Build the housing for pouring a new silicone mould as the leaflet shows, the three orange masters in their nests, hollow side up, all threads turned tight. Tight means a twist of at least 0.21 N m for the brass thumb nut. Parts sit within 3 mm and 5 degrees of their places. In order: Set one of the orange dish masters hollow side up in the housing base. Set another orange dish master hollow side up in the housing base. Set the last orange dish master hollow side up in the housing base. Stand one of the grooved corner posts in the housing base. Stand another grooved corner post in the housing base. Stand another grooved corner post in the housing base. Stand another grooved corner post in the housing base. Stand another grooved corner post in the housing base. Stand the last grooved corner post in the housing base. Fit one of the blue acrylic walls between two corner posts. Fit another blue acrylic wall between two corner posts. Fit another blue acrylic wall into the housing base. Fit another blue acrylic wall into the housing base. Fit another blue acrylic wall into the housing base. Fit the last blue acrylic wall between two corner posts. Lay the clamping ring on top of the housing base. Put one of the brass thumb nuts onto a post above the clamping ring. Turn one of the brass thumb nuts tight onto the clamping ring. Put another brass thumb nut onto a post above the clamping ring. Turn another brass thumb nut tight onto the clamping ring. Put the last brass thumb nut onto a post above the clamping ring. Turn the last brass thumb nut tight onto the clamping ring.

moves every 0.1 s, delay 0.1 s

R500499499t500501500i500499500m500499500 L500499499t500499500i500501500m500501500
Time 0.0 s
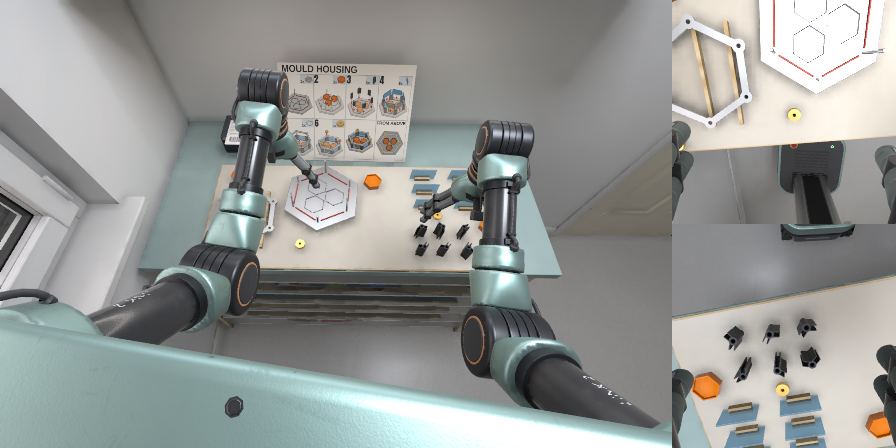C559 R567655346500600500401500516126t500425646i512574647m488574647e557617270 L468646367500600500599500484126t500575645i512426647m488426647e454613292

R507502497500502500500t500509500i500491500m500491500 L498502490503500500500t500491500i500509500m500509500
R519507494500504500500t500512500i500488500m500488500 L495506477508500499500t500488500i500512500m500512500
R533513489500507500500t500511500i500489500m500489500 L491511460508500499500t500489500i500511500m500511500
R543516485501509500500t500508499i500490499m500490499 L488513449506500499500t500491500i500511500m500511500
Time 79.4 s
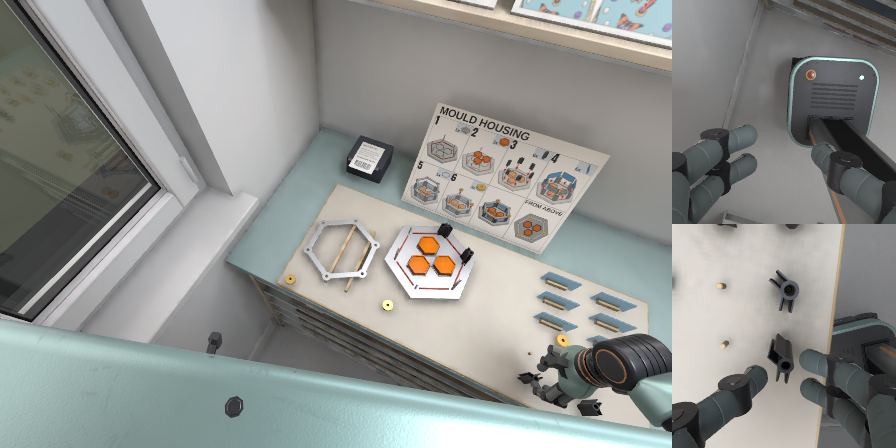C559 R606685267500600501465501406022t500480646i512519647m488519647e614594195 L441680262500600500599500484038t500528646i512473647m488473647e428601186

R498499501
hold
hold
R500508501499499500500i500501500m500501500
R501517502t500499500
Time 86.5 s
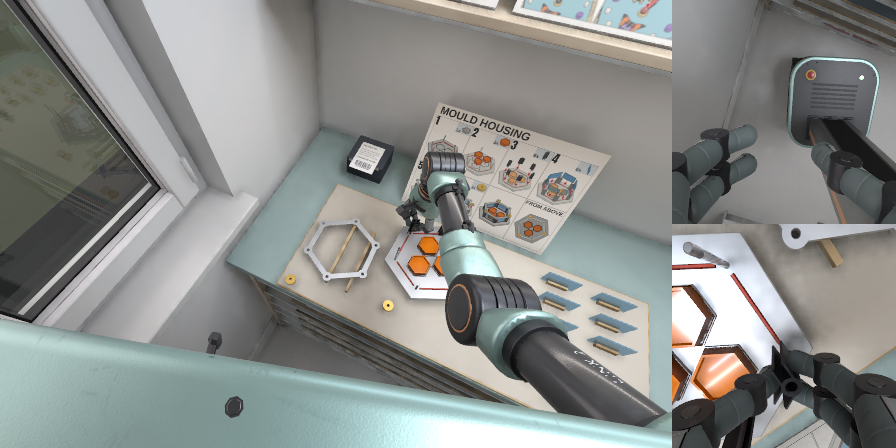C559 R551685361498600504452495588002t500491645i512510646m488510646e551610280 L441680262500600500599500484038t500528646i512473647m488473647e428601186

R500504499
R500504499
R500504499
R500504499
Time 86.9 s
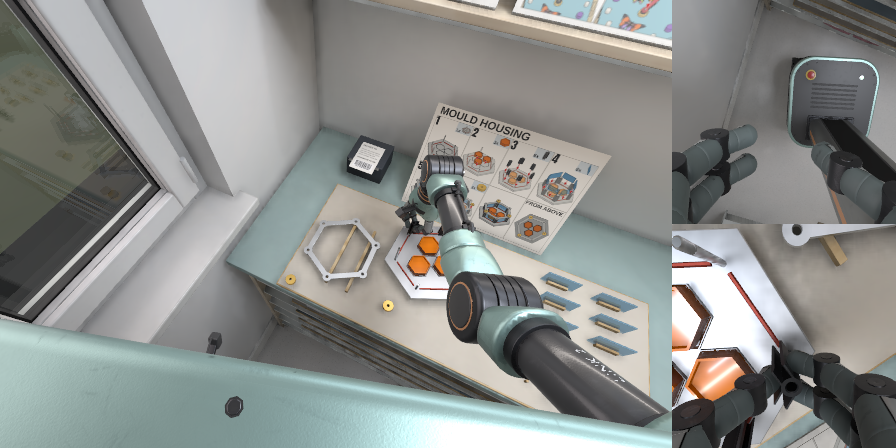C559 R551688360497600504452495588002t500491645i512510646m488510646e551609281 L441680262500600500599500484038t500528646i512473647m488473647e428601186

R500504499
R500503499
hold
R501501499
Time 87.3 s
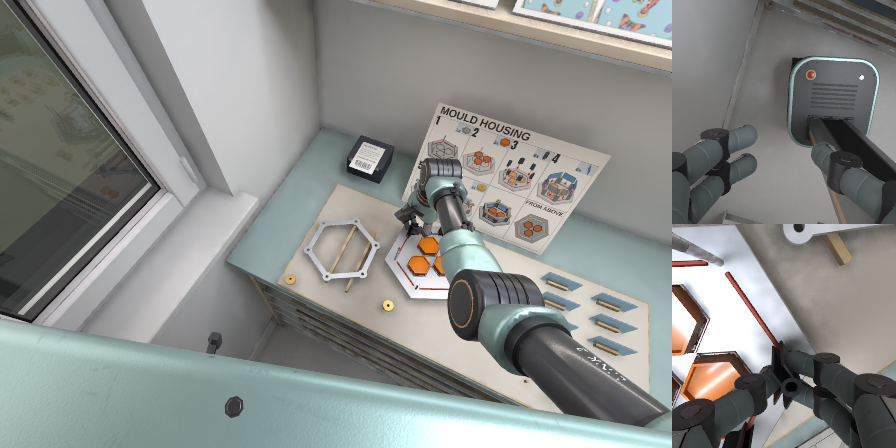C559 R551689361498600504452495588002t500491645i512510646m488509646e552609281 L441680262500600500599500484038t500528646i512473647m488473647e428601186

hold
R500501499
R500499499
hold
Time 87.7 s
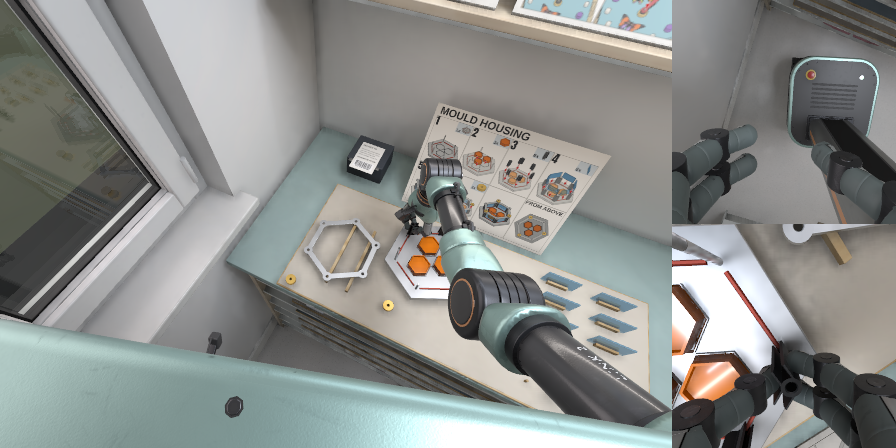C559 R551689361498600505452495588002t500491645i512510646m488509646e552609282 L441680262500600500599500484038t500528646i512473647m488473647e428601186

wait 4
Rt500508497i500494498m500493497
Rt500501500i500499500m500499500
Rt500499500i500501500m500501500
Rt500498500i500503500m500503500
Rt500497499i500504499m500504499
Rt500492500i500508500m500507500
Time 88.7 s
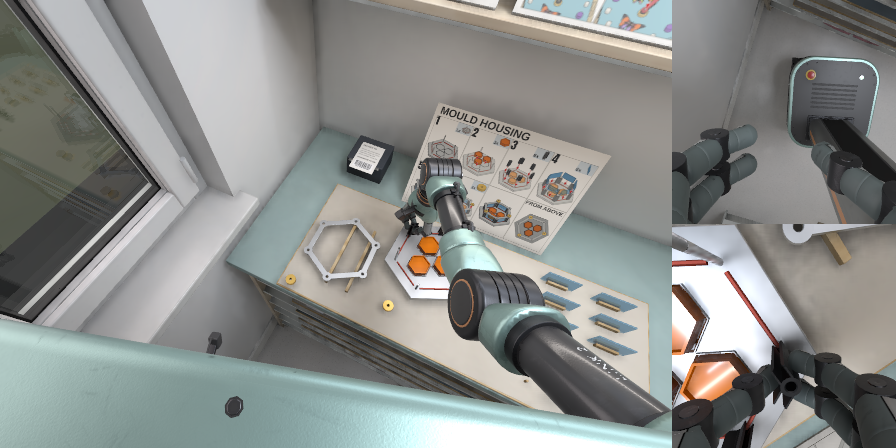C559 R551689361498600504452495588006t500488646i512512647m488511646e552609282 L441680262500600500599500484038t500528646i512473647m488473647e428601186

Rt500490500i500510500m500510500
Rt500492500
Rt500496500i500503500m500504500
hold
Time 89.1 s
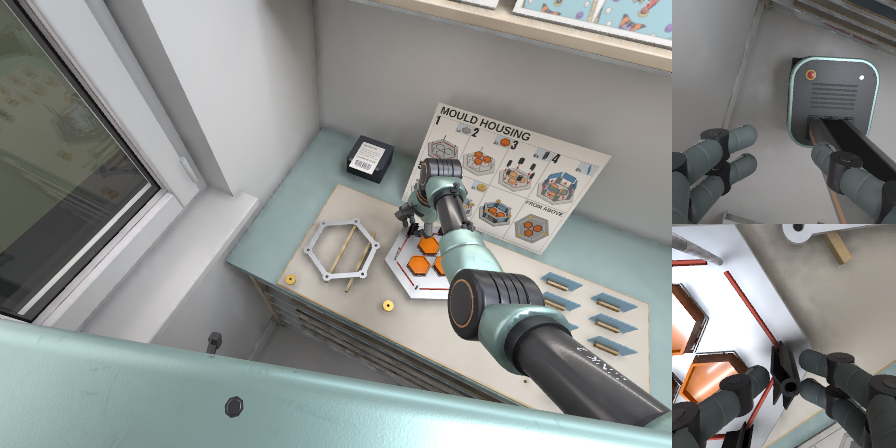C559 R551689360498600504452495588024t500479645i512521646m488520646e552609281 L441680262500600500599500484038t500528646i512473647m488473647e428601186

Rm500499500
hold
R500492499
R500479499499500499500
R500468499498500499500
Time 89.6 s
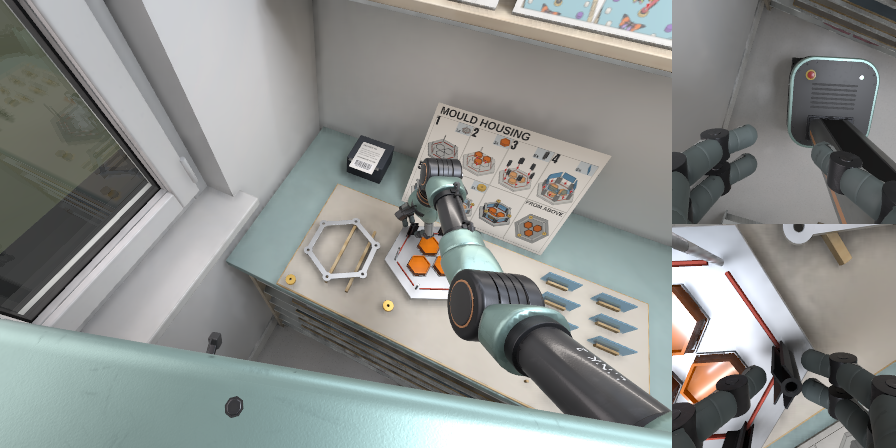C559 R551687360498600504452495588024t500479646i512520646m488520646e551610280 L441680262500600500599500484038t500528646i512473647m488473647e428601186

R500461499497500499500
R500466499497500499500
R500481500
R500494499
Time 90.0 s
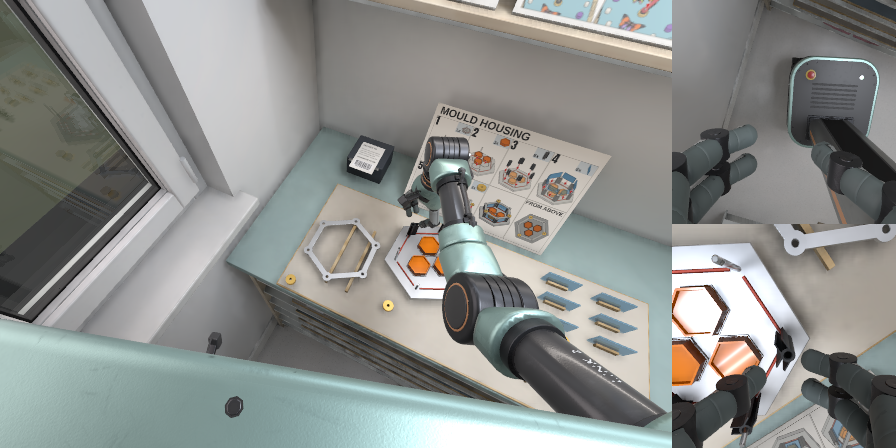C559 R551673361499600501452499588024t500479646i512520646m488520646e550609281 L441680262500600500599500484038t500528646i512473647m488473647e428601186

hold
hold
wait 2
R501499498
hold
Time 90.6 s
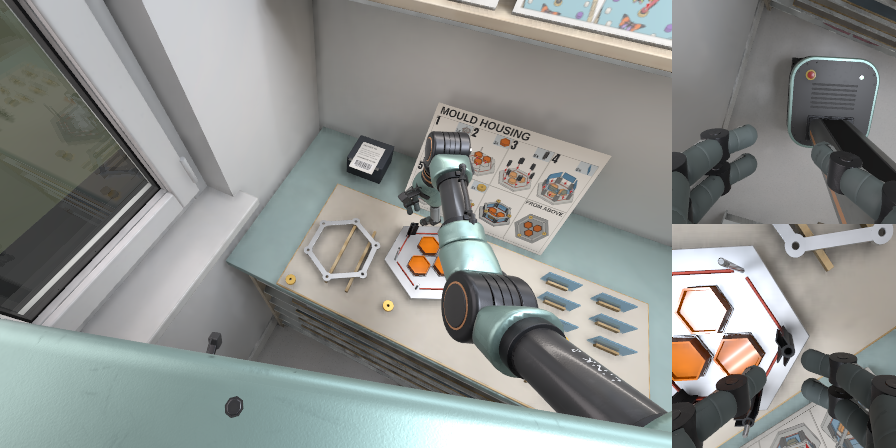C559 R551673360499600500452499588024t500479646i512520646m488520646e549609281 L441680262500600500599500484038t500528646i512473647m488473647e428601186

hold
hold
B497502499
B487508498
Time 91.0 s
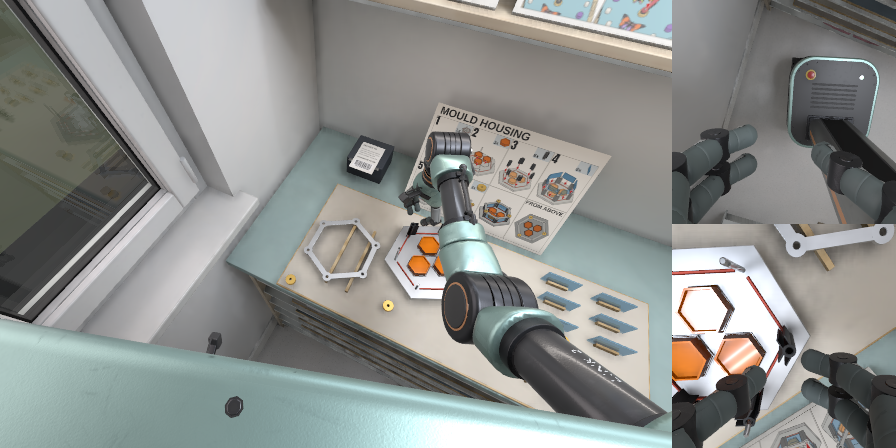C559 R551673360499600500452499588024t500479646i512520646m488520646e549609280 L441680261500600500599500484038t500528646i512473647m488473647e428601185

B473516496
B462523494
B458525493
B462523494
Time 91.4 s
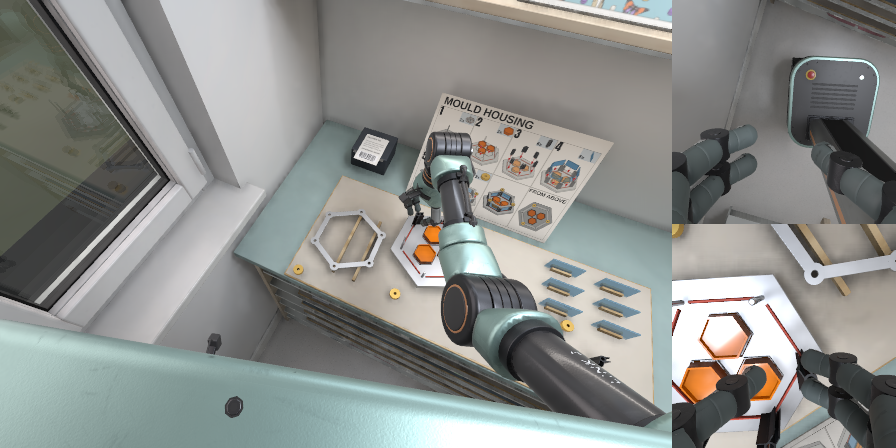C559 R551673359499600500452499588024t500479646i512520646m488520646e548610279 L441680260500600500599500484038t500528646i512473647m488473647e428600184

B472517496
B487508498
hold
hold
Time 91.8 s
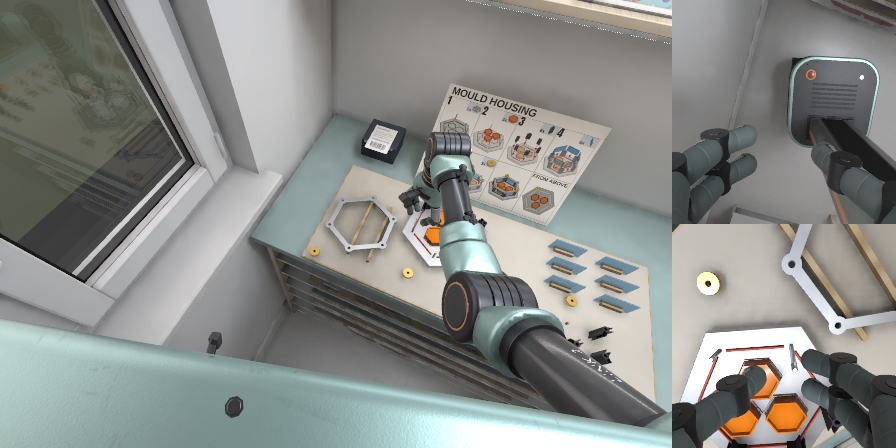C559 R553672362500600501452499588024t500479646i512520646m488520646e552609284 L443680263500600501599500484038t500528646i512473647m488473647e431601189

hold
hold
hold
hold
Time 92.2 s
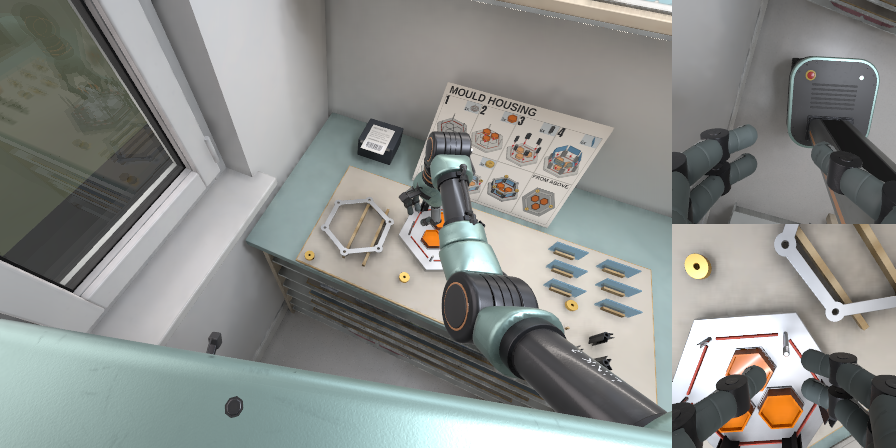C559 R551673360499600500452499588024t500479646i512520646m488520646e549609280 L441680261500600500599500484038t500528646i512473647m488473647e428601185

hold
hold
hold
hold
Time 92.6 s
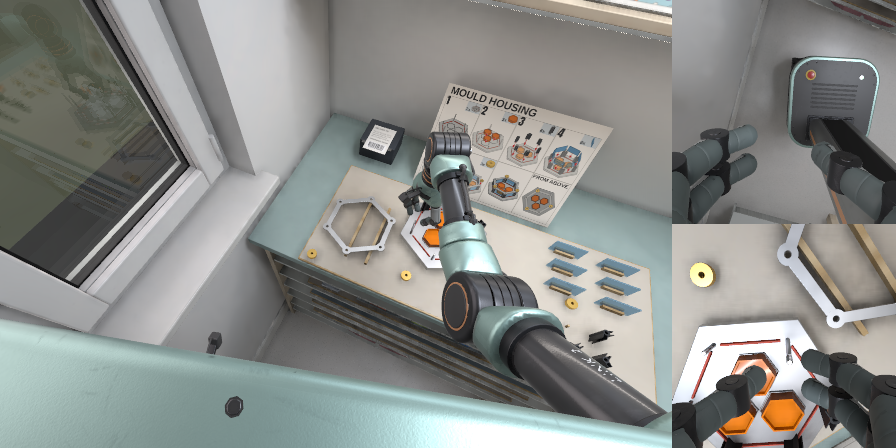C559 R552673360499600500452499588024t500479646i512520646m488520646e550609281 L441680262500600500599500484038t500528646i512473647m488473647e428601186

R511499489500498500500t500501500i500499500
R522498478500495500500
R533499468500493500500
R541499463500491500500
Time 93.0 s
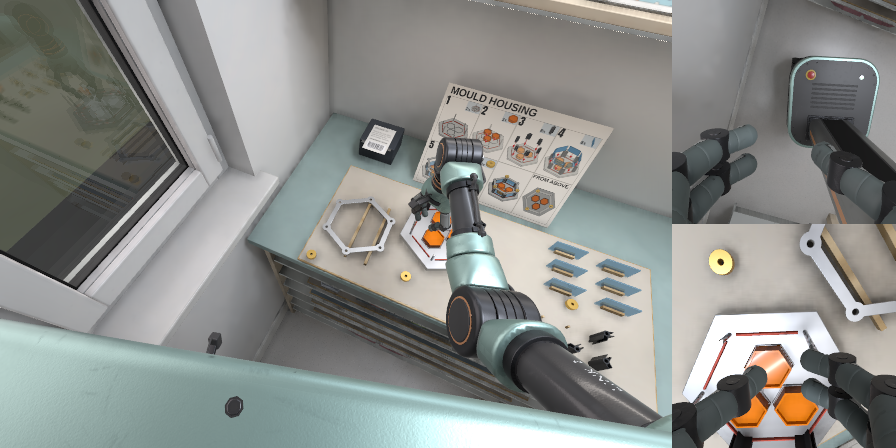C559 R560673353499600500447499585023t500479645i512520646m488520646e553615274 L441680262500600500599500484038t500528646i512473647m488473647e429601186

R547500460500490500500
R548499460500490500500
R547499460500491500500
R546499459500491500500
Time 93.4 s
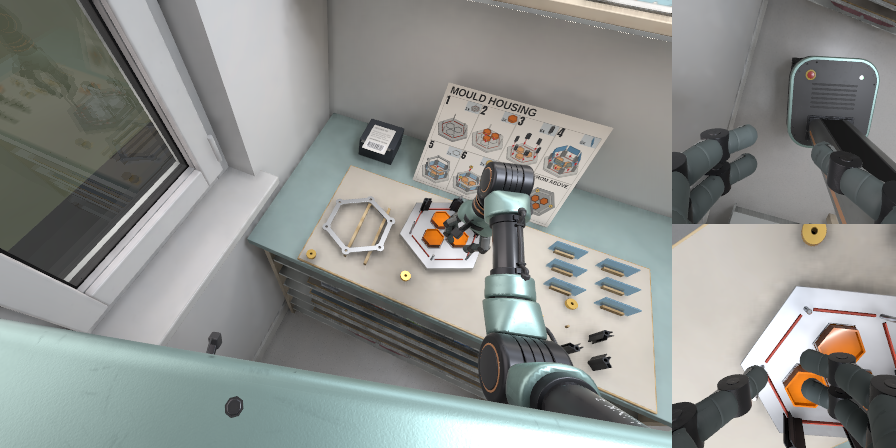C559 R577673339499600501436499577023t500480645i512519646m488520646e562622262 L441680262500600500599500484038t500528646i512473647m488473647e428601186

R546499458499490500500
R546499459499490500500
R546499460500490500500
R547499459500490499500
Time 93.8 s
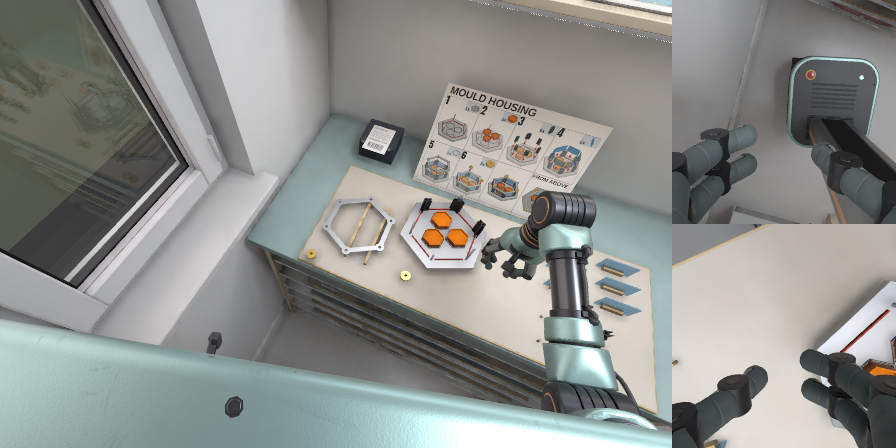C559 R599673319499600500425499566023t500480645i512519646m488520646e586623241 L441680262500600500599500484038t500528646i512473647m488473647e428601186

R547499459500490499500
R547499458500490500500
R546499459500491500500
R545499460500491500500
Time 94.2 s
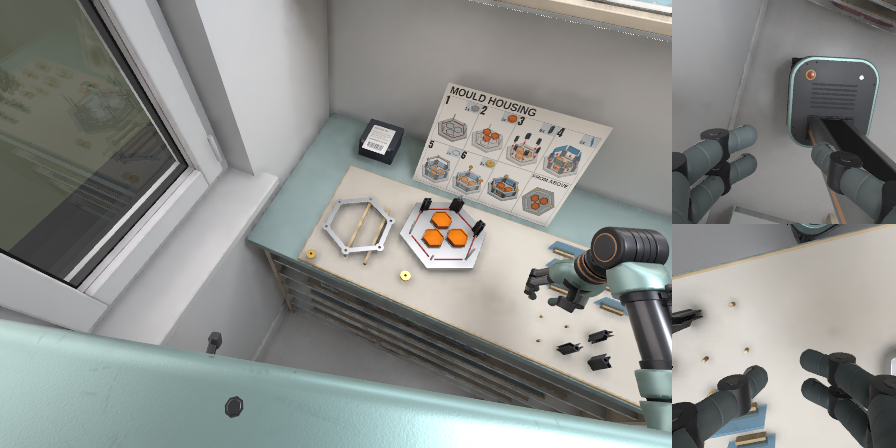C559 R618673302500600500416500554023t500480645i512519646m488520646e608611223 L441680262500600500599500484038t500528646i512473647m488473647e428601186

R545499460500490500500
R545499460500490500500
R545501461500491500500
R541504464500491500500
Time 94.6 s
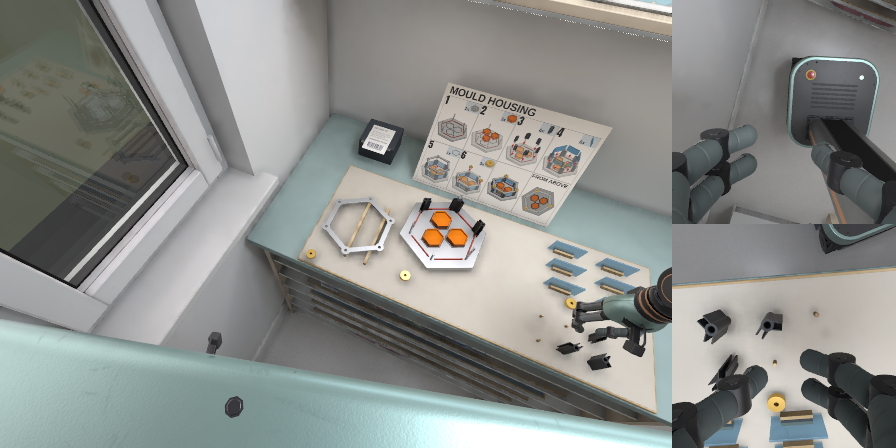C559 R638673285500600500409499542023t500480645i512519646m488520646e625588212 L441680262500600500599500484038t500528646i512473647m488473647e428601186

R533514471500493500500
R523524480500495500500
R511526489
R503521496
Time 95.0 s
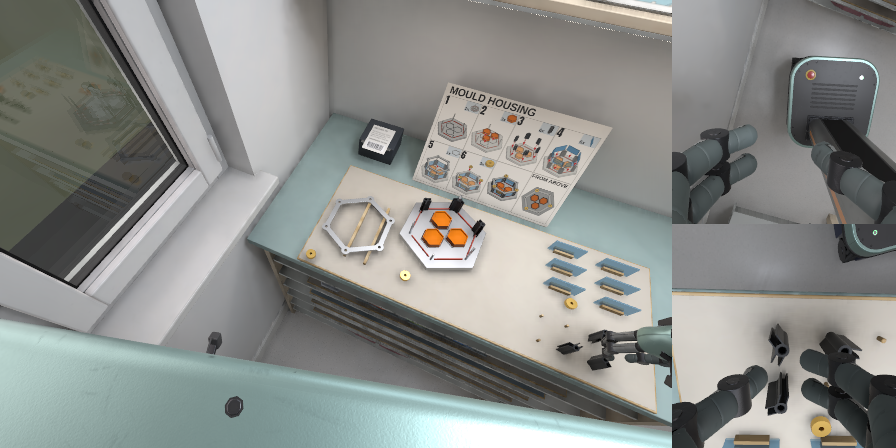C559 R649682276499600501406499534023t500480645i512519646m488520646e625586210 L441680262500600500599500484038t500528646i512473647m488473647e428601186

R500512499
hold
R499499500
hold
hold
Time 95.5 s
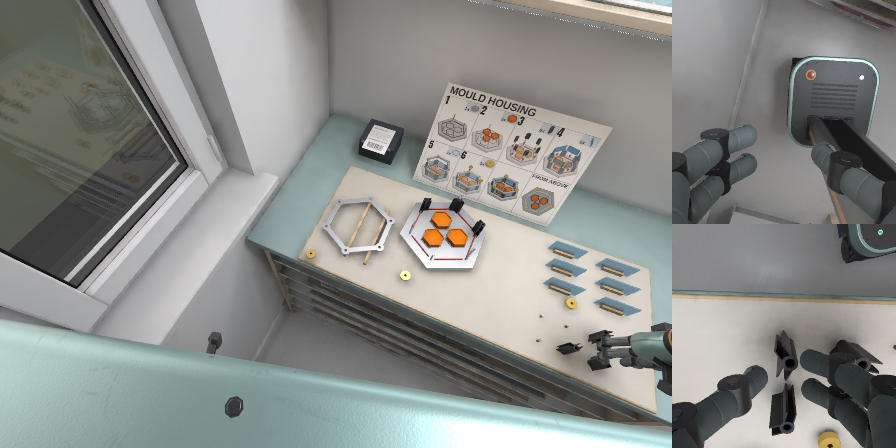C559 R649685276499600500406499535023t500480645i512519646m488520646e623590210 L441680262500600500599500484038t500528646i512473647m488473647e428601186

hold
R498499500
R497499501
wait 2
R499498500
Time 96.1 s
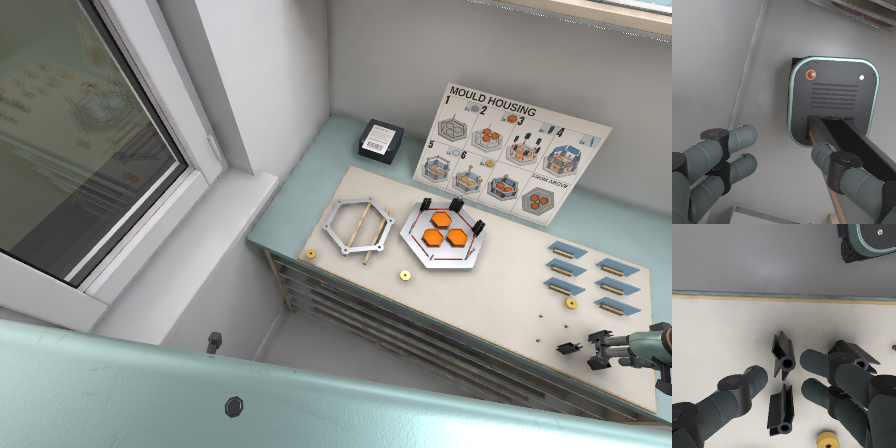C559 R648685276499600500406499535023t500480645i512519646m488520646e623591210 L441680262500600500599500484038t500528646i512473647m488473647e428601186

hold
R499503500500499499500
R499511499500498499500
R499516499
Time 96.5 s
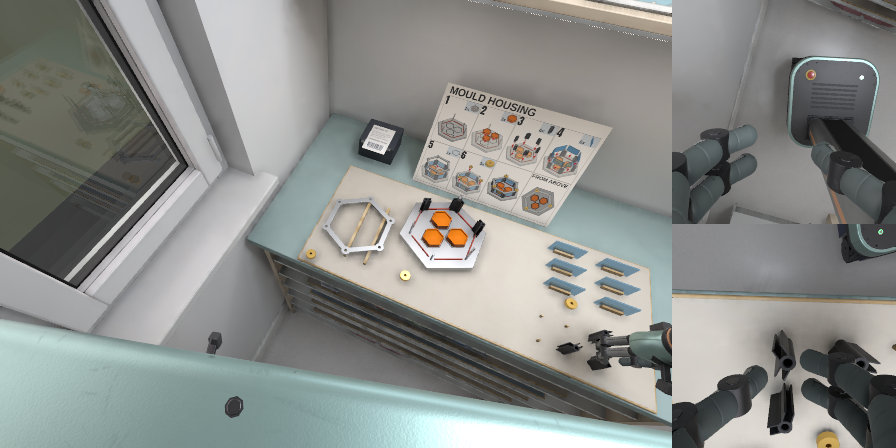C559 R648686276500600500406500534023t500480645i512519646m488520646e622593210 L441680262500600500599500484038t500528646i512473647m488473647e428601186

R499515499
R499510500
R499504500
hold
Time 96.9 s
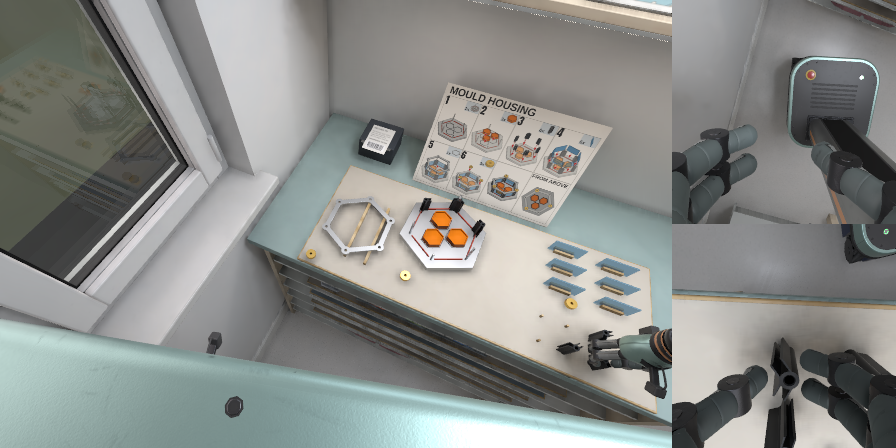C559 R648692276500600500406500533023t500480645i512519646m488520646e619598211 L441680262500600500599500484038t500528646i512473647m488473647e428601186

hold
Rt500505500i500496500m500496500
hold
R499499500499500500500t500505500i500496500m500496500
Rt500505500i500496500m500496500
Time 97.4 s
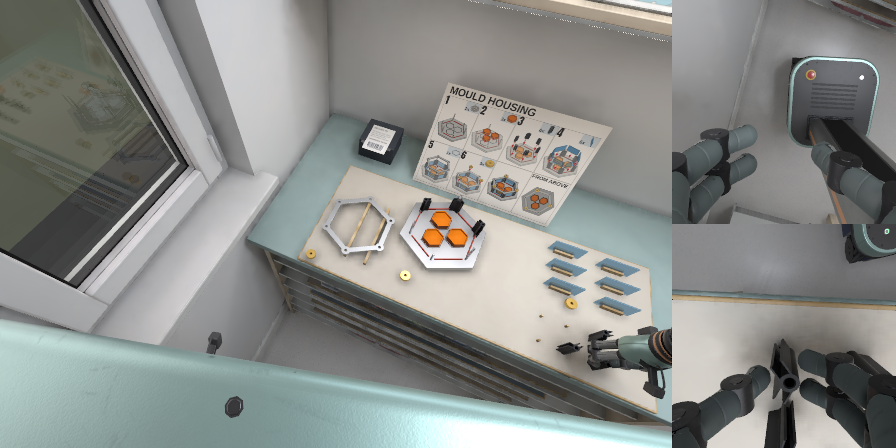C559 R649692276500600500406500533016t500484645i512517646m488517646e619598211 L441680262500600500599500484038t500528646i512473647m488473647e428601186

Rt500505500i500496500m500496500
Rt500505500i500496500m500496500
Rt500505500i500495500m500496500
Rt500503500i500495500m500496500
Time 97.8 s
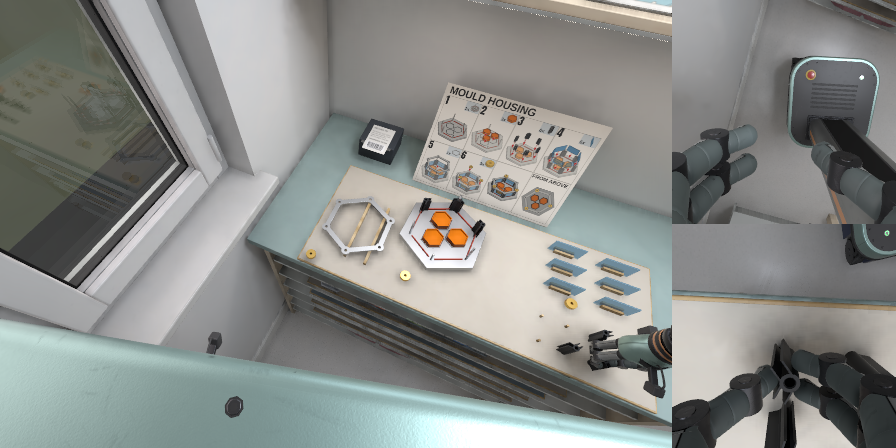C559 R649692276500600499406500533008t500488646i512513646m488513646e618598212 L441680262500600500599500484038t500528646i512473647m488473647e428601186

Rt500499500i500495500m500501500
Rt500502500i500499500m500499500
Rt500508497i500496498m500496498
Rt500514494i500493496m500491497
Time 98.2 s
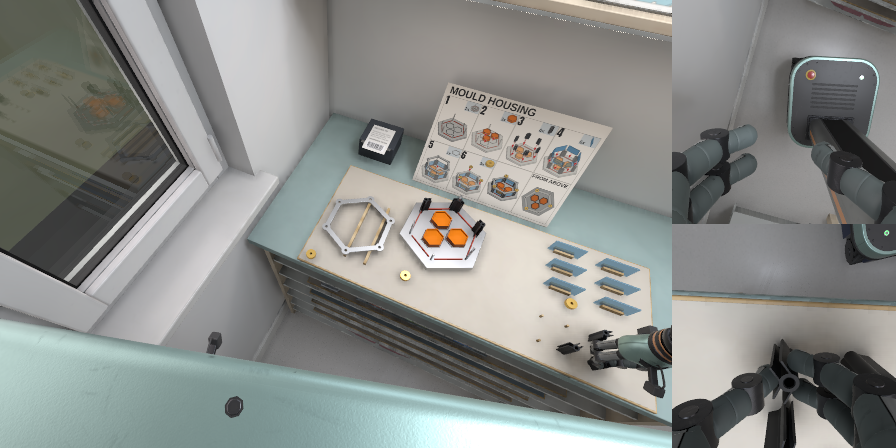C559 R649692276500600499406500533006t500489646i512511647m488513647e619598212 L441680262500600500599500484038t500528646i512473647m488473647e428601186

Rt500512494i500492496
Ri500490496
R499491500m500492497
R499476500t500511495m500491497
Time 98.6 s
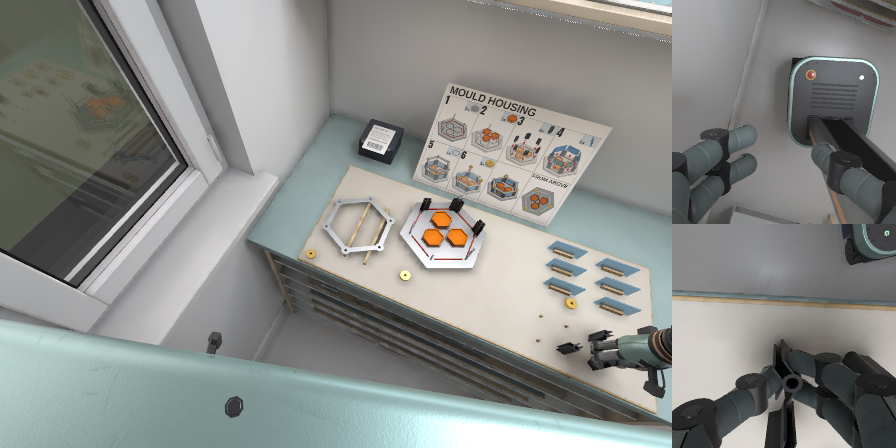C559 R648692276500600499406500533002t500491645i512511647m488511646e619597211 L441680262500600500599500484038t500528646i512473647m488473647e428601186

R499464501
R498461501500499500500i500490496
R489468507500495501500t500512494i500489495m500490496
R476479517500490501500
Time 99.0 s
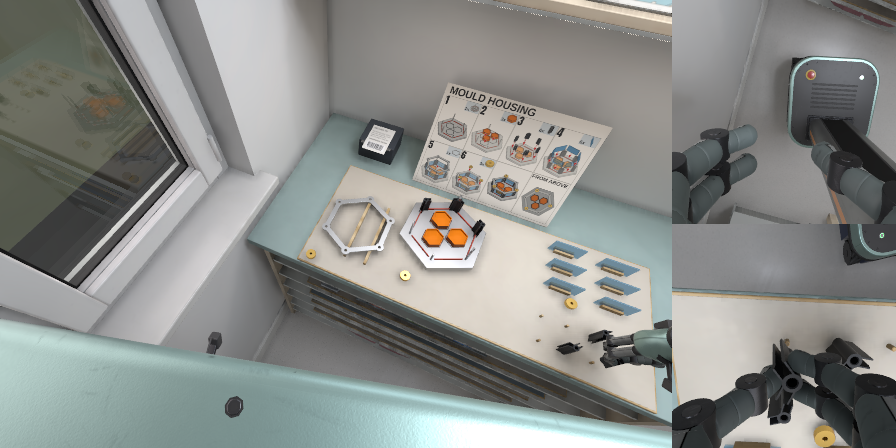C559 R648678276501600500405501532002t500491645i512511646m488511646e628581210 L441680262500600500599500484038t500528646i512473647m488473647e428601186

R464488526500485501500
R456495533500481501500t500513494
R454499535500479500500
R453499536500478500500i500488496m500489496
